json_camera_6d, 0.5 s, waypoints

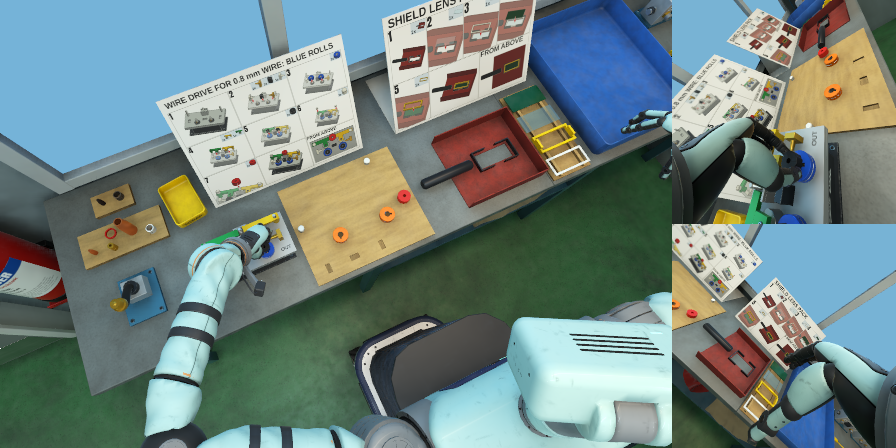R 541 -127 692, 0 30 95, -42 -87 28, 81, tips 13 -10 103, 18 89 104, 3 89 105. L -163 52 888, 0 31 95, -38 88 -29, 9, tips 13 -25 104, 14 -56 105, 5 -37 54. Base. Camera 966, 0 -31 -95
{"right": {"position": [0.541, -0.127, 0.692], "rotation": [-0.909, 0.397, -0.128, -0.417, -0.866, 0.276], "gripper": 0.081, "thumb": [0.013, -0.010, 0.103], "index": [0.018, 0.089, 0.104], "middle": [0.003, 0.089, 0.105]}, "left": {"position": [-0.163, 0.052, 0.888], "rotation": [0.923, 0.367, -0.116, -0.385, 0.877, -0.289], "gripper": 0.009, "thumb": [0.013, -0.025, 0.104], "index": [0.014, -0.056, 0.105], "middle": [0.005, -0.037, 0.054]}, "base": [0.000, 0.000, 0.000]}

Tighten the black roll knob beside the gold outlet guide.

{"right": {"position": [0.541, -0.128, 0.692], "rotation": [-0.909, 0.397, -0.129, -0.417, -0.866, 0.276], "gripper": 0.081, "thumb": [0.013, -0.010, 0.103], "index": [0.018, 0.089, 0.104], "middle": [0.003, 0.089, 0.105]}, "left": {"position": [-0.162, 0.051, 0.889], "rotation": [0.298, 0.909, -0.290, -0.954, 0.285, -0.089], "gripper": 0.000, "thumb": [0.014, -0.030, 0.103], "index": [0.014, -0.052, 0.104], "middle": [0.005, -0.037, 0.053]}, "base": [0.000, 0.000, 0.000]}
